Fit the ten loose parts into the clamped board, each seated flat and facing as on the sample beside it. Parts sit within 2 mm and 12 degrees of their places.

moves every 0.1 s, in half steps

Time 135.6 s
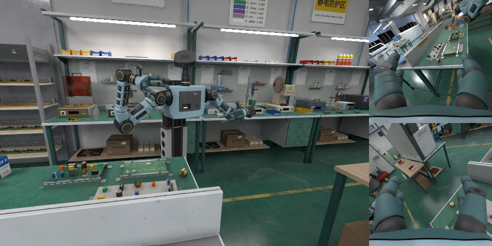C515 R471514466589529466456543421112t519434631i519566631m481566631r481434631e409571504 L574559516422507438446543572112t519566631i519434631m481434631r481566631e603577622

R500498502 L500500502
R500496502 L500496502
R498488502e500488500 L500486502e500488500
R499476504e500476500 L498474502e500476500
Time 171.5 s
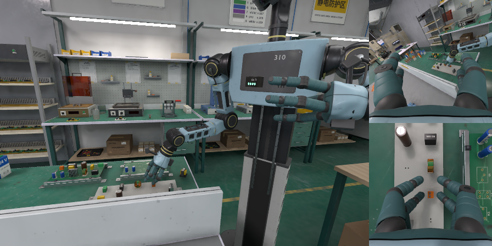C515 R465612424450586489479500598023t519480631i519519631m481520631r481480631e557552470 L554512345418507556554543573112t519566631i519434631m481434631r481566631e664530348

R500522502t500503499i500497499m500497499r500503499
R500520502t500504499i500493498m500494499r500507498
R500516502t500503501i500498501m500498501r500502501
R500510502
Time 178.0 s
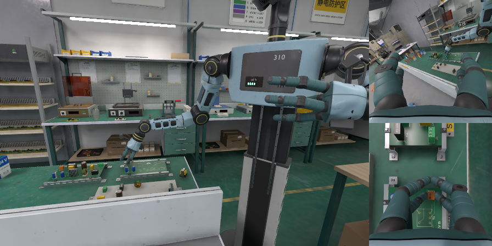C515 R422611466450586489478500598000t519494630i519507631m481515631r481488631e523549485 L554512345418507556554543573112t519566631i519434631m481434631r481566631e664530348

R502506500
R502506500t500498500i500501499m500498499r500501499
Rt500490501i500509500m500502500r500497500
Rt500485501i500514501m500504501r500494501
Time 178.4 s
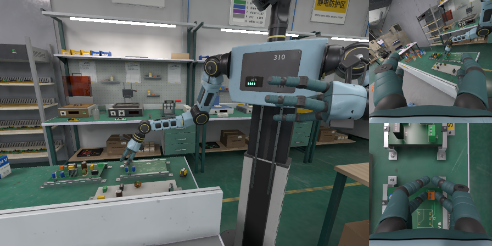C515 R422612466450586489478500598005t519489631i519511630m481516631r481486630e523549485 L554512345418507556554543573112t519566631i519434631m481434631r481566631e664530348

Ri500513501m500504501r500493501
Ri500508501
Rt500498500i500503500m500502500r500497500
Rr500499500
Ri500499500
Rt500501500
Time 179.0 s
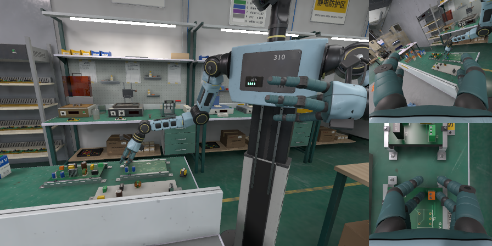C515 R422612466450586489478500598024t519479631i519520631m481519631r481481631e523550485 L554512345418507556554543573112t519566631i519434631m481434631r481566631e664530348

R500498502
R500492502
R500484502t500501500i500499500
R502472502
R502462498
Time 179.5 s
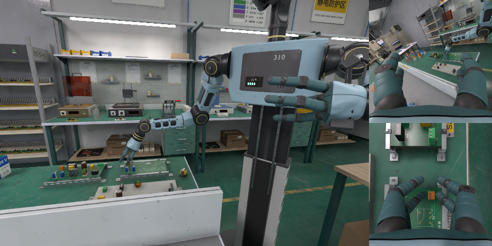C515 R422610466450586489478500598022t519481631i519519631m481519631r481481631e523549485 L554512345418507556554543573112t519566631i519434631m481434631r481566631e664530348

R501460480
R499462456t500499500i500501500m500501500r500499500
R495472420e487506470
R495480391
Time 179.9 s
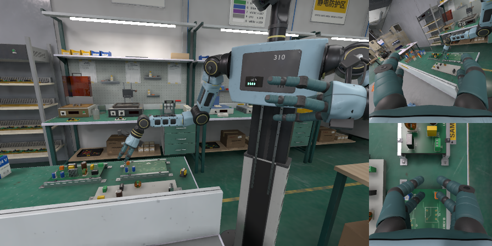C515 R421604460450586489478500598023t519480631i519520631m481520631r481480631e523550483 L554512345418507556554543573112t519566631i519434631m481434631r481566631e664530348

R493490371500502502500
R492494364
R494496359498500502500
R493496357
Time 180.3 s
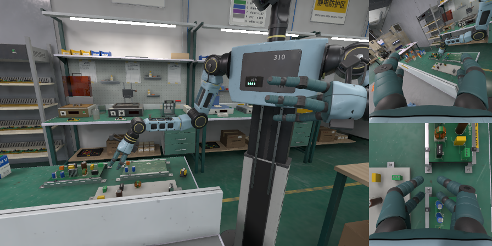C515 R420603437449586490479499598024t519480631i519520631m481520631r481480631e519552471 L554512345418507556554543573112t519566631i519434631m481434631r481566631e664530348

R493500357
R493504357
R492512365498500502500
R494520375e463474419
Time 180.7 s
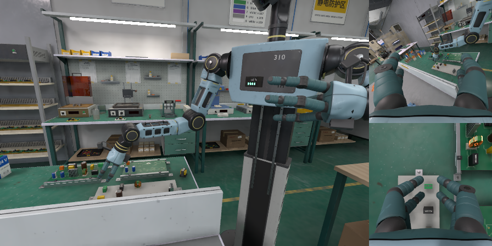C515 R418604413449585489479500598024t519480631i519520631m481520631r481480631e513550455 L554512345418507556554543573112t519566631i519434631m481434631r481566631e664530348

R496526399
R498530423
R499526456
R501520482
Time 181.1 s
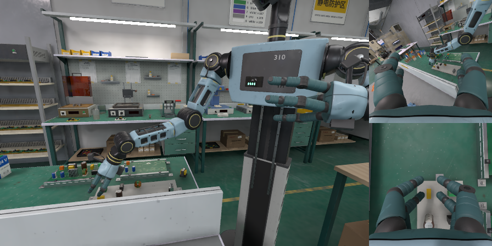C515 R417609398448585489479500598024t519480631i519520631m481520631r481480631e508545445 L554512345418507556554543573112t519566631i519434631m481434631r481566631e664530348

hold
R503506504
hold
R500500502
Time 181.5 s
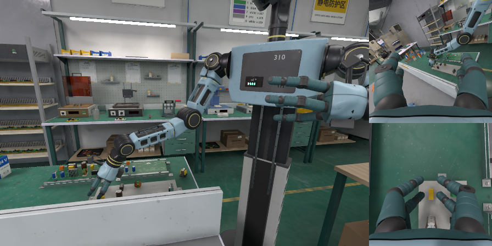C515 R417610397448585489479500598024t519480631i519520631m481520631r481480631e508545444 L554512345418507556554543573112t519566631i519434631m481434631r481566631e664530348

hold
hold
R500508502t500503499i500496499m500496499r500504499
R501516504t500506498i500491497m500491497r500509497
R501522504t500502499i500497499m500497499r500503499
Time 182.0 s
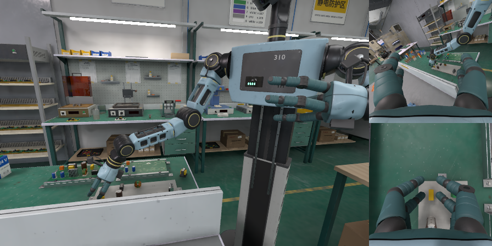C515 R417611397448585489479500598021t519481631i519519631m481519631r481481631e507545444 L554512345418507556554543573112t519566631i519434631m481434631r481566631e664530348

R500520502t500504499i500493498m500493498r500507498
R502514502t500502501i500498501m500498501r500502501
R502508500
R502504502t500502501i500499502m500504502r500496502
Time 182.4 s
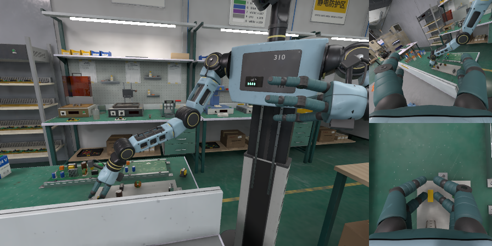C515 R417615397448585489479500598011t519485631i519513630m481513630r481487630e506544443 L554512345418507556554543573112t519566631i519434631m481434631r481566631e664530348

Rt500504500i500497501
Rt500505500i500496500
Rt500505500i500495500
Rt500504500i500495500
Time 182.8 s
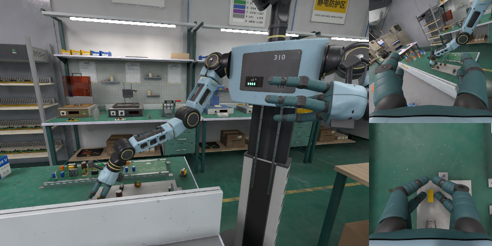C515 R417615397448585489479500598003t519490631i519510631m481517631r481483631e506544443 L554512345418507556554543573112t519566631i519434631m481434631r481566631e664530348

Rt500505500i500496500
Rt500505500i500496500
Rt500503499i500496498m500493498r500507498
Rt500503500i500497500m500494500r500506500
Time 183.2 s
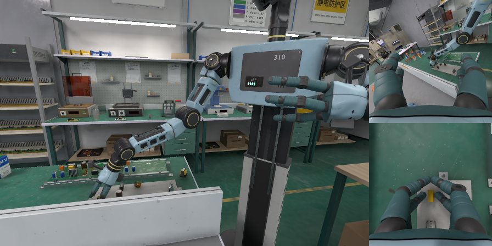C515 R417615397448585489479500598000t519494631i519507632m481516631r481484631e506544443 L554512345418507556554543573112t519566631i519434631m481434631r481566631e664530348

hold
Rt500502500m500499501r500501501
Rt500503498i500494497m500496498r500504498
hold
Rt500506498i500492497m500494498r500506498
Ri500492497
hold
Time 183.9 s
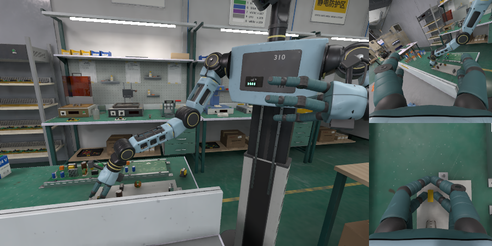C515 R417615397448585489479500598000t519494631i519507632m481512631r481488631e506544443 L554512345418507556554543573112t519566631i519434631m481434631r481566631e664530348

Rt500505498
Rt500504498i500492497
R500498502i500493497
R500494502
R500490502t500504498
R502480502
R503470504t500503498i500494497
